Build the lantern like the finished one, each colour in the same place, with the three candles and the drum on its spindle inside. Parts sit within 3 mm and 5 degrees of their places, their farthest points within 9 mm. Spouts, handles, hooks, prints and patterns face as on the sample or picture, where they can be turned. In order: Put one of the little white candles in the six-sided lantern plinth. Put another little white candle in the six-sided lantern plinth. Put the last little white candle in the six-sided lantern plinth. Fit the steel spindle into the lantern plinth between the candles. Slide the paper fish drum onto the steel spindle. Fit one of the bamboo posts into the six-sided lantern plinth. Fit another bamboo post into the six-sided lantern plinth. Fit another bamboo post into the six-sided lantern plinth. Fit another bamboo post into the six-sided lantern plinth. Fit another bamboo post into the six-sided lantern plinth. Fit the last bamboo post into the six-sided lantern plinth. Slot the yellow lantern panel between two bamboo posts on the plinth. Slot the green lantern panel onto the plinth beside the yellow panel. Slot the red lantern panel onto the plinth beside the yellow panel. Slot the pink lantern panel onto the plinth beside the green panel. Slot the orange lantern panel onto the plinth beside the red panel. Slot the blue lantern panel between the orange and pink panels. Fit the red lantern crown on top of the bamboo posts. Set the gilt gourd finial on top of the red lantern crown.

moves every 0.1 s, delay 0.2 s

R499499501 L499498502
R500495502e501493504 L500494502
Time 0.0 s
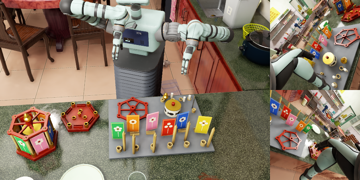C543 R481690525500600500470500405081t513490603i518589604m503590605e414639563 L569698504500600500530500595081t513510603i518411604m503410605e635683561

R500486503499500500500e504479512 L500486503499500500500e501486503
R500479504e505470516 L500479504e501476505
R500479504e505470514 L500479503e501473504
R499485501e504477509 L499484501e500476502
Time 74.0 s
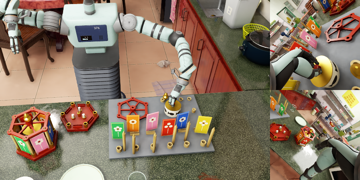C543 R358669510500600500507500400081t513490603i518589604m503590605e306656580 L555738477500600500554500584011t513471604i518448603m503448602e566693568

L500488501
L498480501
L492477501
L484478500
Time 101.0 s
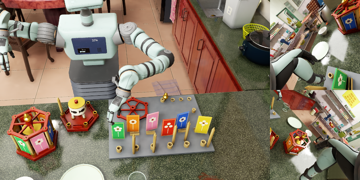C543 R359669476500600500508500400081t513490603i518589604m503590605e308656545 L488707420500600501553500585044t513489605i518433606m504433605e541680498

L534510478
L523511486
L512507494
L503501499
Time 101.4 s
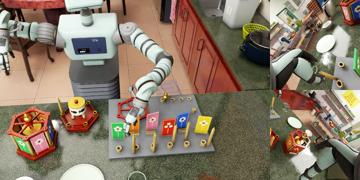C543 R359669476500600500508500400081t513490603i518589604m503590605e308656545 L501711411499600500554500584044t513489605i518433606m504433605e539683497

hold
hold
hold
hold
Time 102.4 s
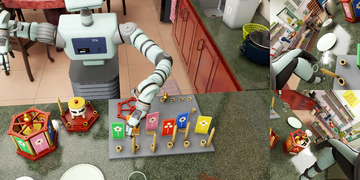C543 R359669476500600500508500400081t513490603i518589604m503590605e308656545 L501712410500600500553500585044t513489605i518433606m504433605e539683497

L502521500
L502522500t500495500i500506500m500504501
L501517501t500495500i500505500m500505500
L500509502t500496500m500505500
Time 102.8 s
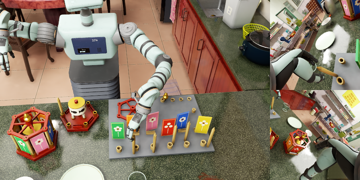C543 R359669476500600500508500400081t513490603i518589604m503590605e308656545 L501719410500600500554500584035t513485605i518437606m503436606e539687497

Lt500499499i500503499m500502499
Lt500494499i500505499m500503499
Lt500499500i500501500m500501500
Lt500495500i500503500m500503500
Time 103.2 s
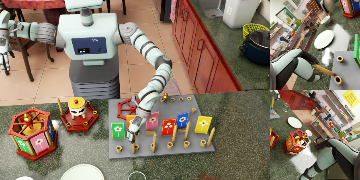C543 R359669476500600500508500400081t513490603i518589604m503590605e308656545 L501722410500600500554500584027t513481604i518442605m503440605e539688497

Lt500495500i500506498m500506498
Lt500492499i501506498
Lt501492499i500506498m500506498
Lt501492499i500506498m500506498
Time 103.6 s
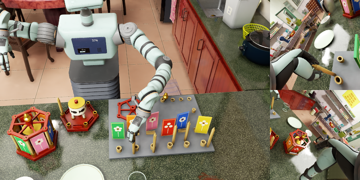C543 R359669476500600500508500400081t513490603i518589604m503590605e308656545 L501722410500600500554500584015t513475604i518448604m503446603e539688497

Lt501493499i499506498m500505498
Lt501492498m500505497
Lt500491497m500505497
Lt500490497i500505498m501505497
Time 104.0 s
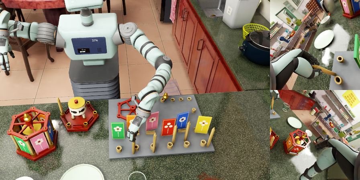C543 R359669476500600500508500400081t513490603i518589604m503590605e308656545 L501722410500600500554500584007t513471604i518450603m503452601e539688497

Lm501505497
hold
hold
L501488501
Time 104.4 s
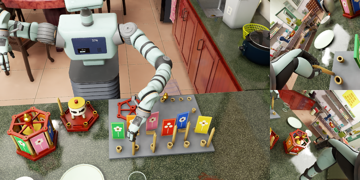C543 R359669476500600500508500400081t513490603i518589604m503590605e308656545 L501722410500600500554500584007t513471604i519451603m504452601e539688497

L500475502
L498463504
L495455506
L488452511
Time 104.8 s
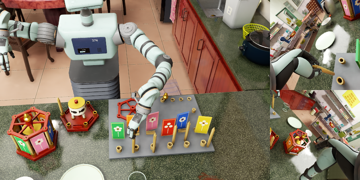C543 R359669476500600500508500400081t513490603i518589604m503590605e308656545 L501710411500600500554500584007t513471604i519451603m504452601e539684497

L482454516
L477459522501499500500
L472465526
L468471529501499500500
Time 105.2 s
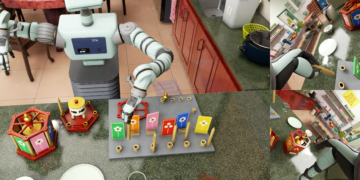C543 R359669476500600500508500400081t513490603i518589604m503590605e308656545 L492691419500600500553500585007t513471604i519451603m504452601e540674497

L466477531
L464480532501499500500
L464484533502499500500
L463487534502499500500
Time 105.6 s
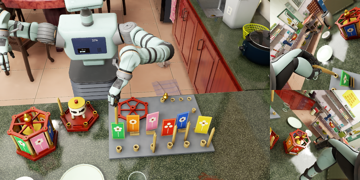C543 R359669476500600500508500400081t513490603i518589604m503590605e308656545 L476682432501600501552499586007t513471604i519451603m504452601e539666498

L462489534
L462491534501499501500
L462492534502499501500
L462494534502499500500
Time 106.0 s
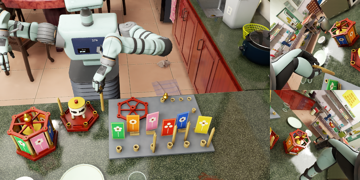C543 R359669476500600500508500400081t513490603i518589604m503590605e308656545 L461678445501600503550497586007t513471604i519451603m504452601e535659497

L462496535
L462498535501499500500
L463501534501499501500
L463505534501499501500
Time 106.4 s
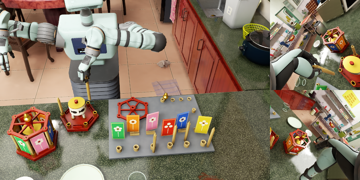C543 R359669476500600500508500400081t513490603i518589604m503590605e308656545 L442677462501600505549495587007t513471604i519451603m504452601e526651494

L464510534502499500500
L466516532
L468522530501499501500
L472530526
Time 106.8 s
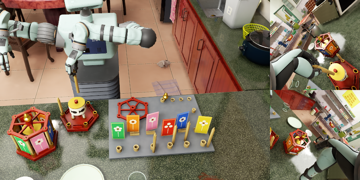C543 R359669476500600500508500400081t513490603i518589604m503590605e308656545 L428682475502600506547494588007t513471604i519451603m504452601e513645492

L478538521
L485543516
L490544511e484527489
L495538506e490526491
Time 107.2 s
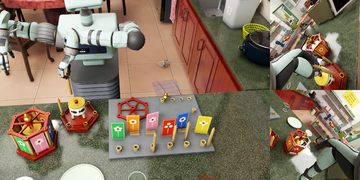C543 R359669476500600500508500400081t513490603i518589604m503590605e308656545 L417699484501600507547494588007t513471604i519451603m504452601e502649488

L499529503500500500500e494521494
L501515503e499514496
hold
L501498501
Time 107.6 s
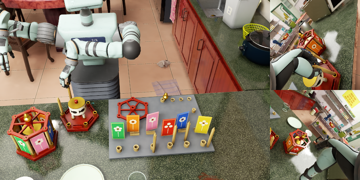C543 R359669476500600500508500400081t513490603i518589604m503590605e308656545 L416713486501600507547493588007t513471604i519451603m504452601e499658486

hold
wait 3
L502498501
hold
L501499501
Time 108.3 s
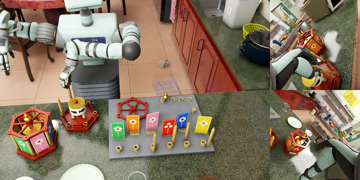C543 R359669476500600500508500400081t513490603i518589604m503590605e308656545 L416712486501600507547493588007t513471604i519451603m504452601e499658486

hold
hold
L501501501
L501503500501500499500
L501503500
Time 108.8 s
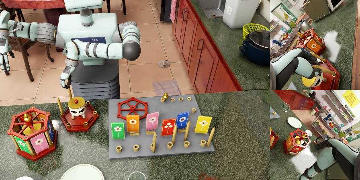C543 R359669476500600500508500400081t513490603i518589604m503590605e308656545 L416713486501600507547493588007t513471604i519451603m504452601e499659485

L500502501
L500502501
L501502501
hold
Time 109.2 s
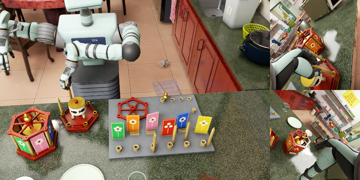C543 R359669476500600500508500400081t513490603i518589604m503590605e308656545 L416715486502600508547492588007t513471604i519451603m504452601e498660485

hold
Lt500493498i500503499m500504498
Lt500497499i500501499m500501499
Lt500501500i500499500m500499500
Lt500501500i500499500
Lt500502500i500498500m500498500
Lt500503500i500497500m500497500
Lt500508500i500493501m500493501
Lt500514500i500486502m500485503
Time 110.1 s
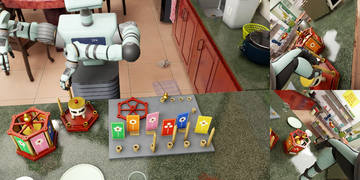C543 R359669476500600500508500400081t513490603i518589604m503590605e308656545 L416715486502600508547492588011t513473604i519449603m504450601e498660485

Lt500513500i499486502m500486503
Lt500509500m500490503
Lm500495502
Lt500502500
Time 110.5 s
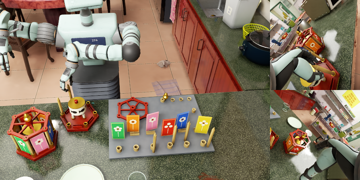C543 R359669476500600500508500400081t513490603i518589604m503590605e308656545 L416715486502600508547492588037t513485604i519435605m504436604e498660485

hold
Lt500501500
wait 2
L501497501
L501490502
L501482502
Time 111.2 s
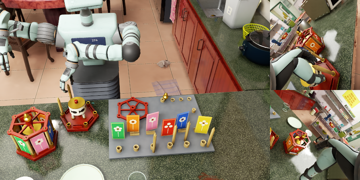C543 R359669476500600500508500400081t513490603i518589604m503590605e308656545 L416715486502600508547492588043t513489604i518433605m504433605e498660485

L501472502499500500500
L502466502
L504472506498500501500
L507481509497500501500
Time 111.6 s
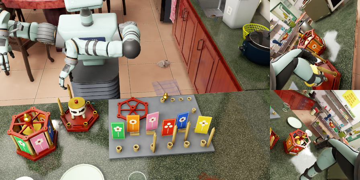C543 R359669476500600500508500400081t513490603i518589604m503590605e308656545 L416706486502600507547493588043t513489604i518433605m504433605e499652487

L509494512497500501500
L510505513496500501500
L508513509497500500500
L504515505498500500500
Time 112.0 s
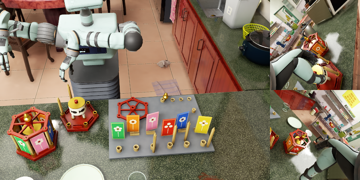C543 R359669476500600500508500400081t513490603i518589604m503590605e308656545 L419701490500600503547498588043t513489604i518433605m504433605e502648489

L501510503
hold
hold
hold
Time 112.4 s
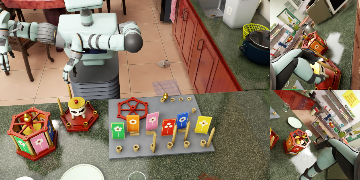C543 R359669476500600500508500400081t513490603i518589604m503590605e308656545 L420706491500600500547500588043t513489604i518433605m504433605e501650488

L502502501
L502506500
L501508501
L501509502
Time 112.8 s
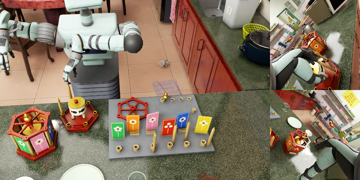C543 R359669476500600500508500400081t513490603i518589604m503590605e308656545 L420708491500600500547500588043t513489604i518433605m504433605e501651488

L501510502i500500501e498513496
L501511501500500500500
L501512501
L501511501
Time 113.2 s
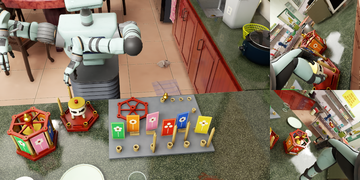C543 R359669476500600500508500400081t513490603i518589604m503590605e308656545 L420712491499600499547501588044t513489604i518432605m504433605e501654487

hold
L502504502
Li499500500
hold
